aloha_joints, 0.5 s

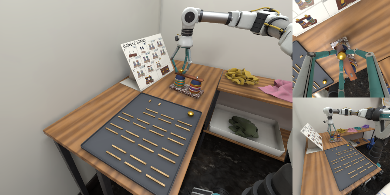R joints 109 75 -98 94 -88 93 -9, 514 -427 123, 0 -1 -100, -88 -47 0, 36, tips 0 -24 200, 21 12 199, -21 12 199. Torso joints 251. Camera 270 389 485, 42 -71 -56, -85 -52 1
[1.898, 1.313, -1.710, 1.644, -1.528, 1.622, -0.160, 0.21, 0.000, -0.024, 0.200, 0.021, 0.012, 0.199, -0.021, 0.012, 0.199, 0.251]

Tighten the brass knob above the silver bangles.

[1.917, 1.321, -1.721, 1.656, -1.523, 1.621, -1.526, 0.21, 0.000, -0.024, 0.200, 0.021, 0.012, 0.199, -0.020, 0.012, 0.199, 0.249]
